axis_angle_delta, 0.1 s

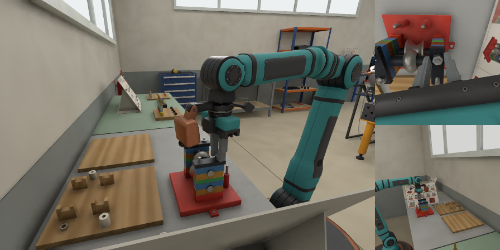R 462 98 1015, 0 -1 -100, -23 97 0, 25. Base. Camera 667 551 1282, -23 -91 -34, -97 25 -1

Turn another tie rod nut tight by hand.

position: 0.0 0.0 0.0; rotation: 0.00 0.00 1.00 33.5
base: 0.0 0.0 0.0
